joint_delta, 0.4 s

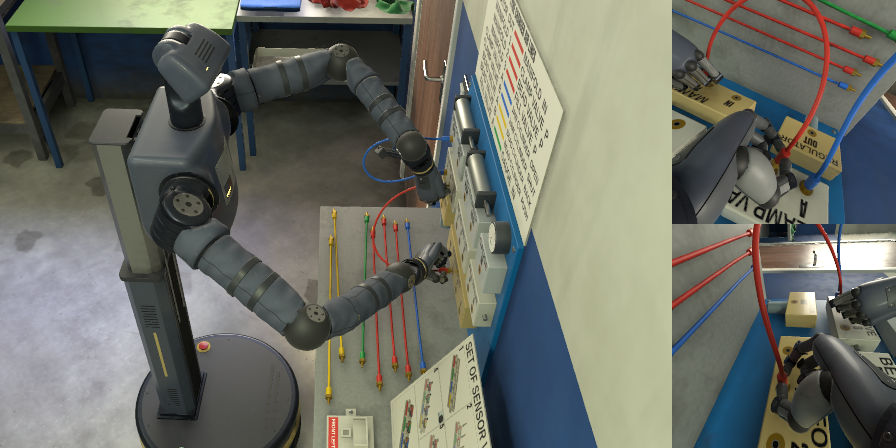R joints 66 32 -91 82 55 -6 -40, 663 -28 934, 77 15 -61, -5 98 18, 3, tips 18 34 107, 20 58 108, 6 46 63, -10 43 56, -22 42 51. L joints 100 25 -111 85 71 -72 -48, 646 183 1038, 55 68 -49, 0 59 81, 2, tips 18 -35 106, 18 -58 107, 7 -45 62, -10 -43 55, -22 -42 51. Torso joints 758. Base. Camera 407 -1213 2197, -2 73 -68, 100 4 1

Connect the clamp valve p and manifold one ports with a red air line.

R506498492495506504500497t501514493i501486491m500500500r500500500l500500500 L502514496528461529494498t500486493i503513491m500500501r499500500l500500501 B500500500
